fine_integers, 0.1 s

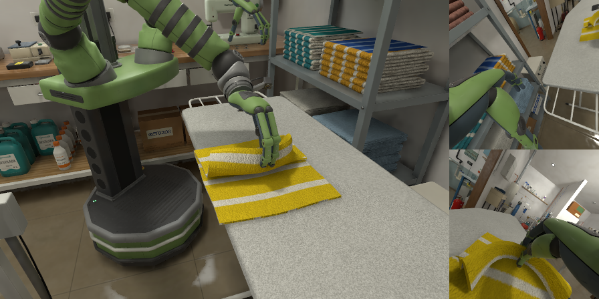R 826 -372 927, 35 -36 -87, 61 -62 50, 4, tips 15 35 146, 23 55 145, 6 55 144. L 515 197 1054, 0 0 -100, -100 0 0, 118, tips 15 27 141, 23 -110 144, 6 -110 144. Camera 996 -827 1236, -43 75 -51, 87 48 -3
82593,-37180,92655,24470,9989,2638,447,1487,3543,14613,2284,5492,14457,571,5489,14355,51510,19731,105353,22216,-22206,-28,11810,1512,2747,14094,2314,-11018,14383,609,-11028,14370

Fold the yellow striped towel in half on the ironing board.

82643,-37198,91573,24747,10094,2539,0,1536,4493,14512,2133,4542,14007,571,5039,14155,51514,19732,105347,22221,-22210,-17,11810,1511,2747,14094,2315,-11017,14383,609,-11027,14370
